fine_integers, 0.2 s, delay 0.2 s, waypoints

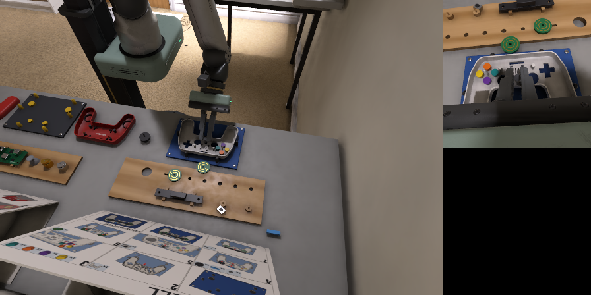R 359 -343 47, 0 -74 -67, -100 0 0, 10. Base. Camera 489 -742 615, -11 54 -83, 98 20 0
35900,-34330,4670,17273,-17247,7653,1022,0,0,0

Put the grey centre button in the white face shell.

35885,-34438,4029,17269,-17251,7650,503,38,1,0
